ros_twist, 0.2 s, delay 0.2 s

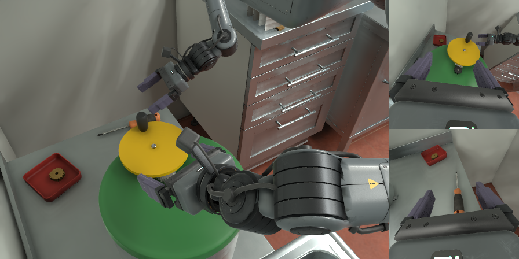R 189 -268 109, 84 -24 -49, -27 -96 0, 94. L 404 166 393, 2 -86 -52, -100 -3 1, 94. Base. Camera 619 501 920, -42 -53 -74, -78 62 0

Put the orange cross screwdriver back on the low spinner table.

right_twist: {linear: {x: -0.001, y: -0.001, z: 0.014}, angular: {x: 0.00, y: 0.00, z: 0.00}}
right_gripper: {position: 0.094}
left_twist: {linear: {x: 0.000, y: 0.000, z: 0.000}, angular: {x: 0.00, y: 0.00, z: 0.00}}
left_gripper: {position: 0.094}
cmd_vel: {linear: {x: 0.000, y: 0.000}, angular: {z: 0.00}}
